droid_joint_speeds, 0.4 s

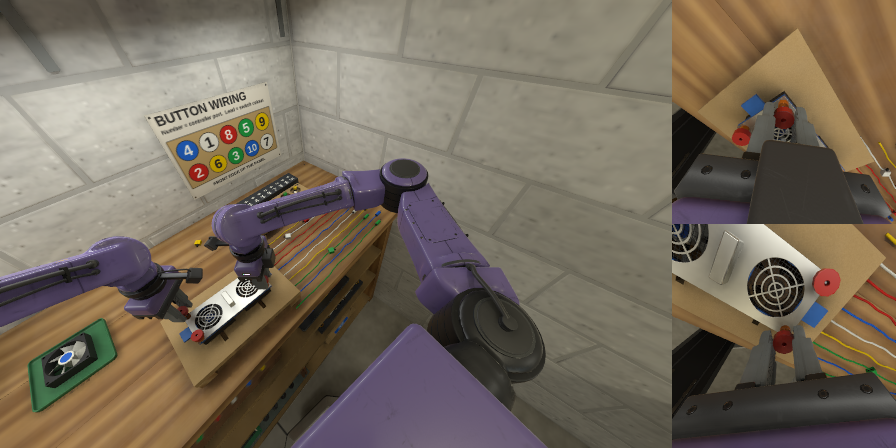R joints 95 37 83 107 -56 -102 -130, 462 -92 109, 1 0 -100, 78 -62 1, 24. L joints 127 17 42 96 -33 -68 122, 508 95 109, 0 0 -100, 78 -63 0, 23. Torso joints 774. Base. Camera 112 -51 630, 53 -44 -72, -63 -77 0

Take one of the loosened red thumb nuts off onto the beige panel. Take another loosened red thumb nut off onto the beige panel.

[0.00, 0.00, 0.00, 0.00, 0.00, 0.00, 0.00, 1.00, 0.01, 0.00, 0.00, 0.01, 0.00, 0.00, 0.01, 1.00, 0.000, 0.000, 0.000, 0.000]
